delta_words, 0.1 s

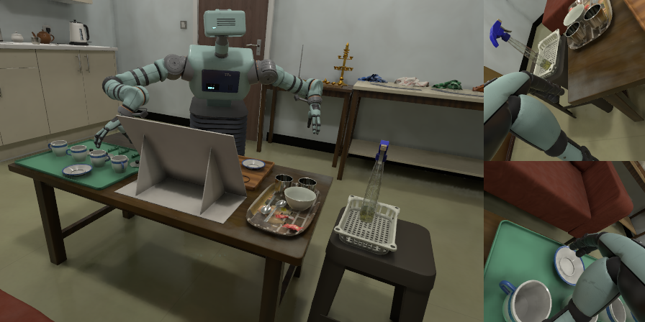R -460 377 1072, 0 100 0, -81 0 -59, 81, tips 13 -21 97, 18 100 98, 3 100 99. L 345 332 1325, 0 100 0, -10 0 100, 81, tips 13 11 103, 18 -89 104, 3 -89 105. Base. Camera 497, 2 36 93, 100 -6 0

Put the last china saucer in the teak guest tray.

R left 54 near 13 cw 7 tipleft 1t500500500m500499500 L tipaway 0t500499500i500501500m500500500 B500500500
